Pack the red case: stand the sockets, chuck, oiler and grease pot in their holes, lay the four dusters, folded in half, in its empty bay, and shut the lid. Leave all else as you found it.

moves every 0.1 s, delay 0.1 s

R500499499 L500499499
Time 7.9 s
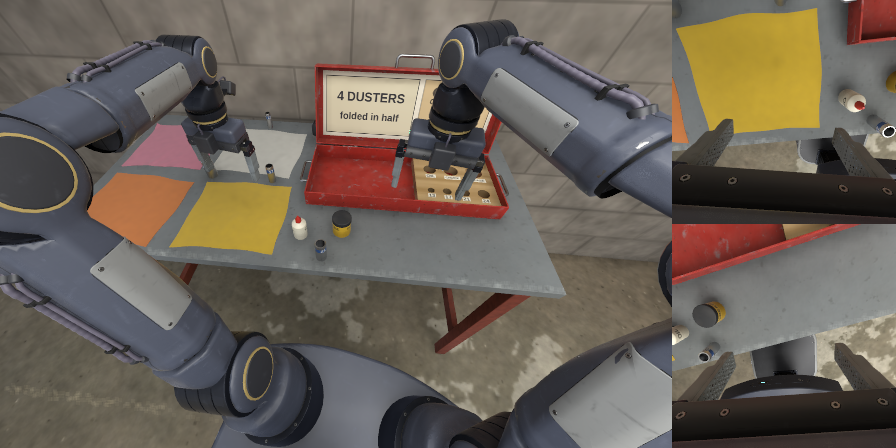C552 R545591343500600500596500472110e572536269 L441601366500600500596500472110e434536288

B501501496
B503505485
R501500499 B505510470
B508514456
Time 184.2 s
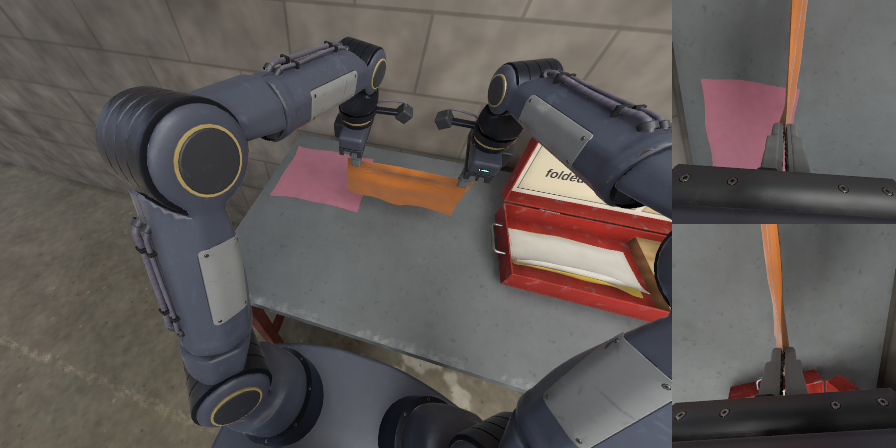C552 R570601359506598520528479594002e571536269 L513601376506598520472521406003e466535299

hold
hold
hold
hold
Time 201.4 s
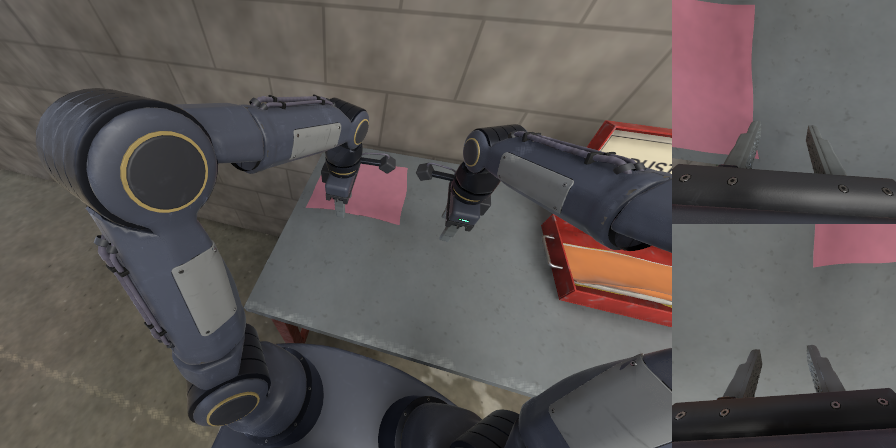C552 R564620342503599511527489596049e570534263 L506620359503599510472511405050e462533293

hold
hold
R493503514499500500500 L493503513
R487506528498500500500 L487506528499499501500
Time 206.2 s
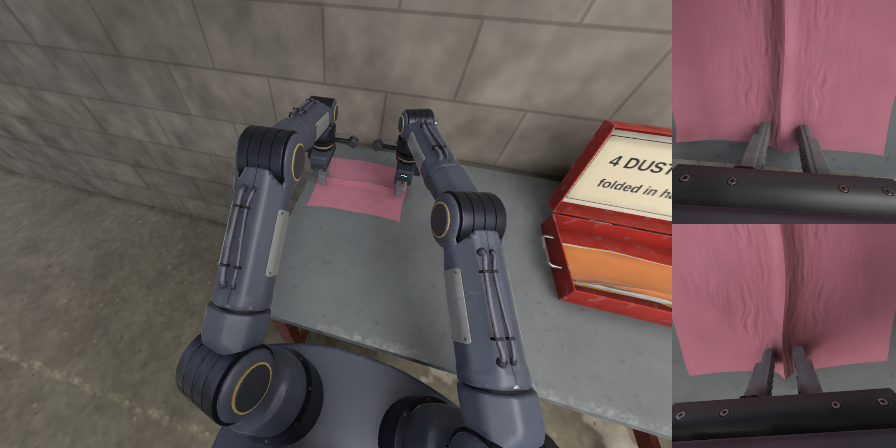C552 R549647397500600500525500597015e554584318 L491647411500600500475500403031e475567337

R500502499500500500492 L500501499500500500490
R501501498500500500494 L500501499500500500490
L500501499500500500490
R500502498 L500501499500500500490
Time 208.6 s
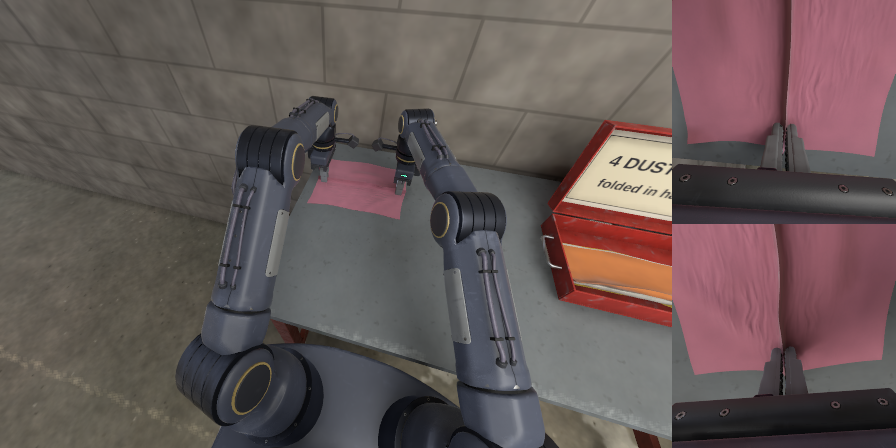C552 R549647397500600500525500597003e554584318 L491647411500600500476500403003e475567336

L500501498
R500502499
hold
hold
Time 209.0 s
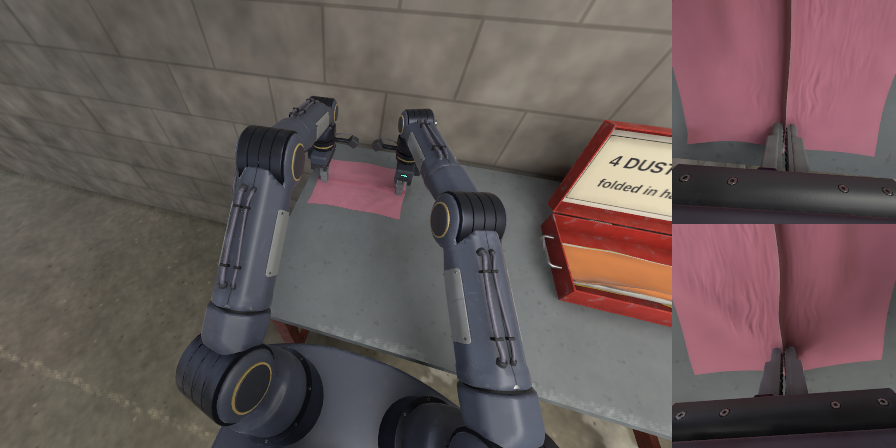C552 R549647397500600500525500597003e554584318 L491647411500600500476500403003e475567337

hold
R500501498 L500502498
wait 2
L500501498
R500502499
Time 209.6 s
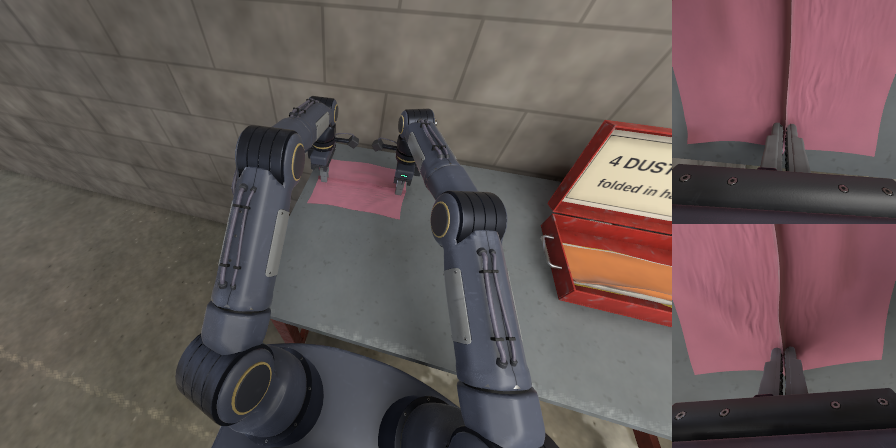C552 R549647397500600500525500597003e554584318 L491647411500600500476500403003e475567336

hold
hold
R500501498
L500502499
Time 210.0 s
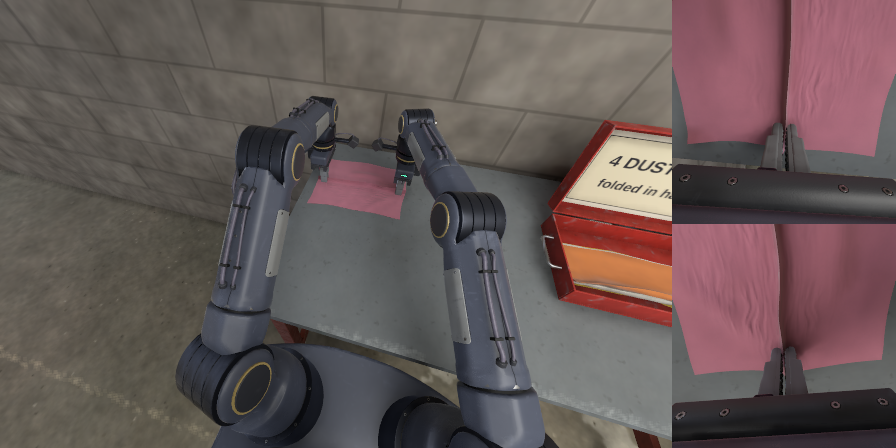C552 R549647397500600500525500597003e554584318 L491647411500600500476500403003e475567336

hold
hold
R500502499 L500501498
hold
hold
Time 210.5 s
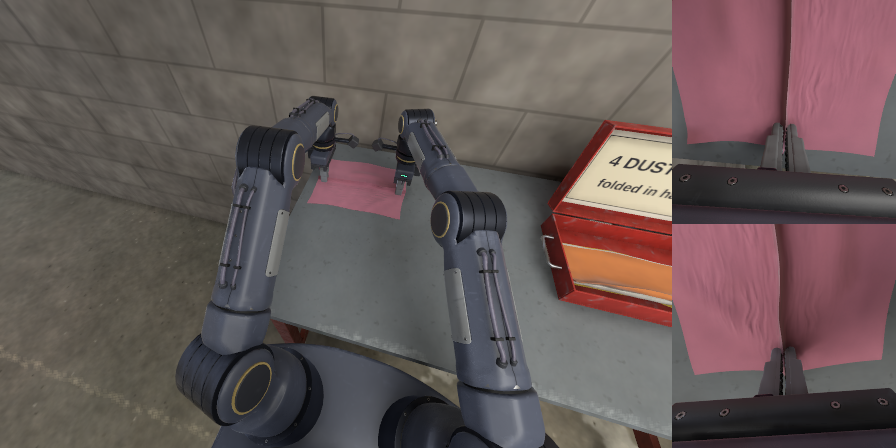C552 R549647397500600500525500597003e554584318 L491647411500600500476500403003e475567337

R500491498500499500500 L500491498500500499500
R500481497501498500500 L500480497
R500474496 L499473496501500499495
R501473495501500500500 L500473495502500500500
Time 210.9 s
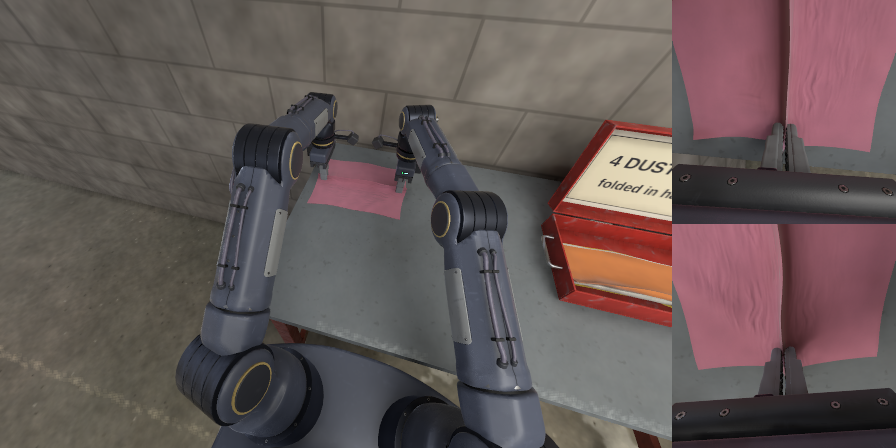C552 R549644396500600500524500597003e554582317 L491645410501600500476500403003e474565335

R501473494502500500500 L500473495502500500500
R501472492502500499500 L500473493502500500500
R500472489503500499500 L500472491502500499500
R501473487503501499500 L501472489503500499500
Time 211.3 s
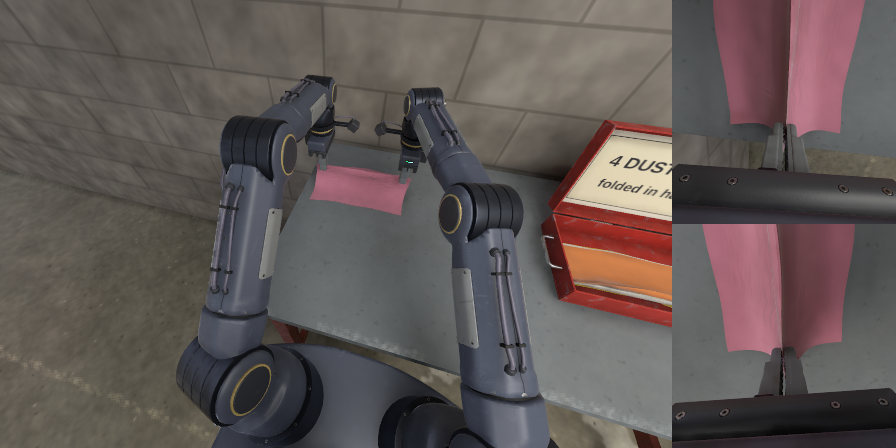C552 R549633395500600503523497597003e554575314 L491633409501600502476503403002e472559331

R502472486503501499500 L502472487504501499500
R502474485503501499500 L502474487504501499500
R504475483504501499500 L504475486503501499500
R507476481504500499500 L506476483503501499500
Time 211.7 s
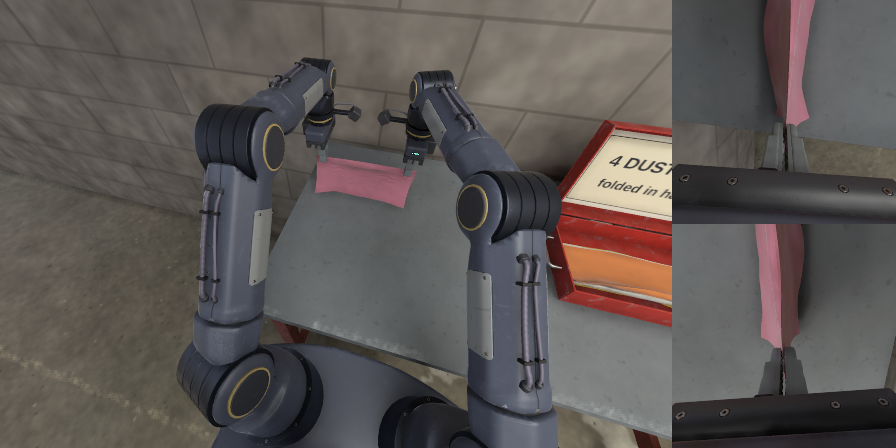C552 R550621390502600507524493597003e556562306 L492621404503600507475508403002e470551323

R511476479504500499500 L510476480504501499500
R513478477504501499500 L512477478504500499500
R515481476503501499500 L514480478504500500500
R515483476503501499500 L515483478504501500500
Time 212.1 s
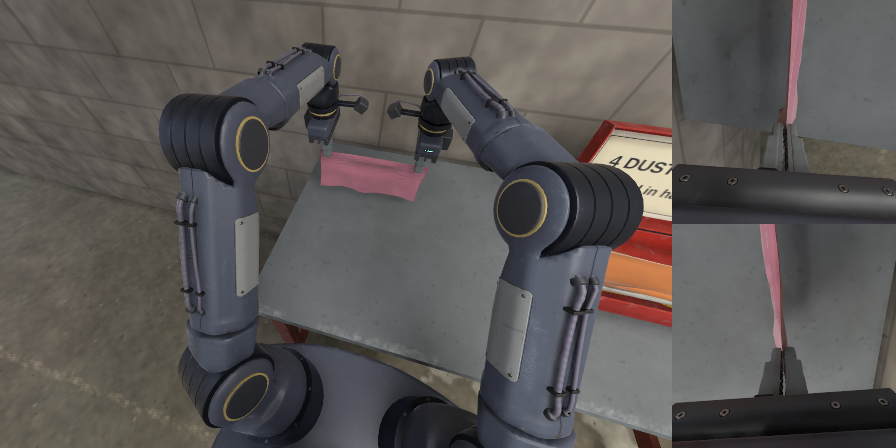C552 R553611382503599513525486596003e559549294 L495611397505599513474513404002e467543314

R515487477503501499500 L515487479503501499500
R515489478502501499500 L515489480502501499500e501491483
R517490478502501499500 L516490479502501500500
R517492478502501499500 L516492479502500500500
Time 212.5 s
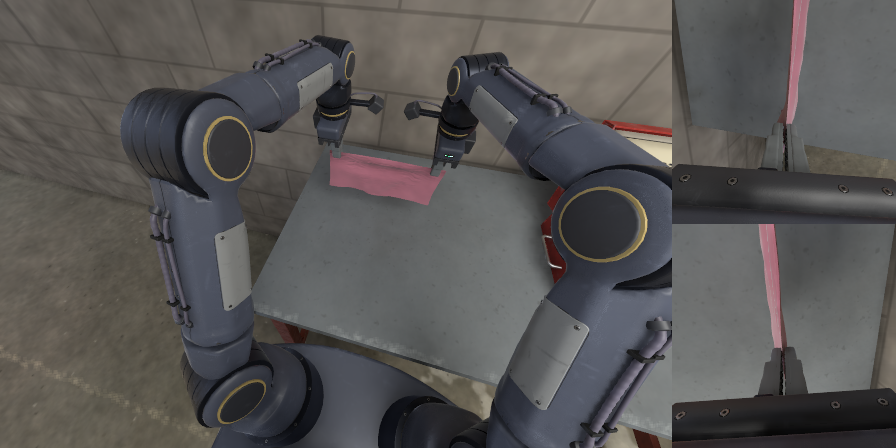C552 R560604371505598518526481595003e564541282 L503604387506598518473519406002e466538305

R518494477502500499500 L517494479502500499500
R517496479502500500500 L516496481502501499500
R511497486 L511497487
hold
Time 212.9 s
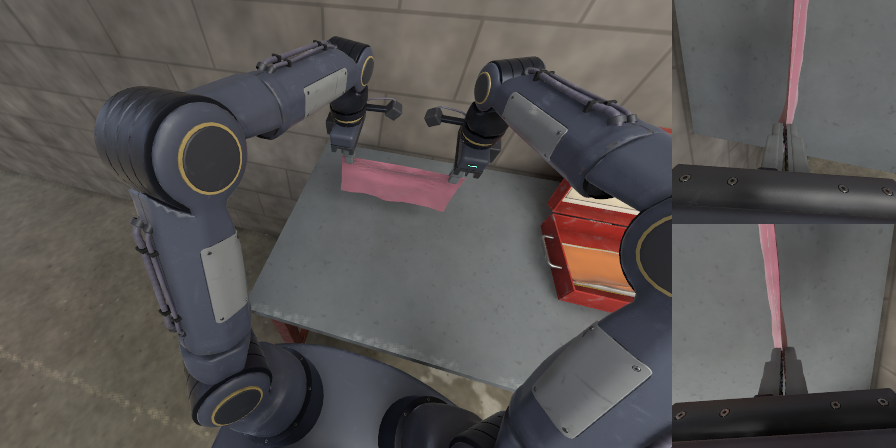C552 R568602362505598521527478594003e569536271 L510601378507598521473522406002e466535299

hold
hold
hold
hold
